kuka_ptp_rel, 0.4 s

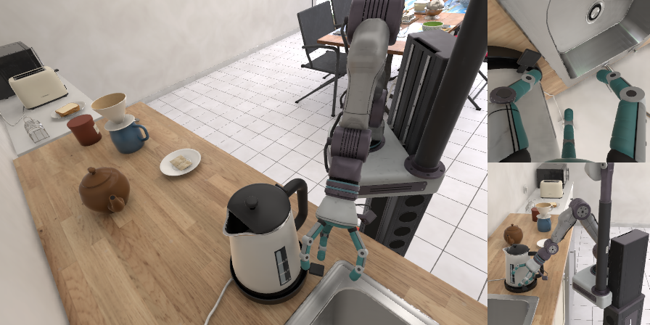R joints -67 22 127 -15 -19, 236 414 111, 28 65 -70, -4 74 67, 83, tips 0 -48 123, 42 24 123, -42 24 123. Torso joints 645. Camera 315 677 597, 12 -76 -64, -99 -4 -14

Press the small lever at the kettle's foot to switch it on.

PTP_REL {A1 -0.11, A2 1.57, A3 -0.56, A4 -1.12, A5 -0.67}
